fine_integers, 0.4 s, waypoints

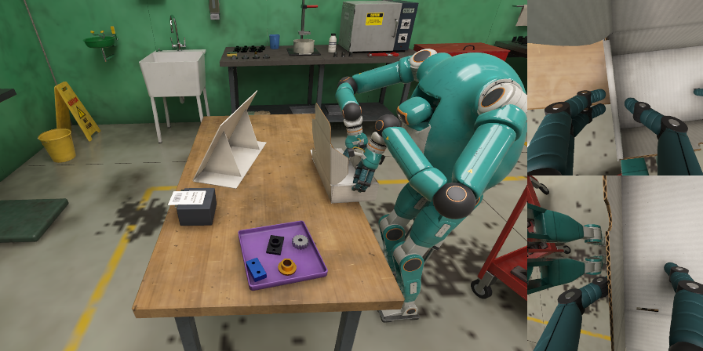R 294 -36 832, -23 20 -95, 97 6 -22, 67, tips 0 -2 141, 12 76 146, -12 88 139. L 368 157 876, 26 -3 -97, -11 -99 0, 26, tips 0 22 145, 12 -21 146, -12 -21 146. Base. Camera 710 1049 1495, -1 -84 -54, -100 2 -2
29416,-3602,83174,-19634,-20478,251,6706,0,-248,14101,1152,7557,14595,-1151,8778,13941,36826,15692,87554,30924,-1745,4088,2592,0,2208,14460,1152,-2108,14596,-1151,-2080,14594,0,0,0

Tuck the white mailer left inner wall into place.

29159,-4141,82111,-19630,-19900,1080,5187,0,-99,14022,1151,7506,14675,-1151,7435,14612,37832,14932,90256,30950,-1755,4021,2799,0,2278,14563,1152,-2302,14598,-1151,-2214,14686,-1,23,7
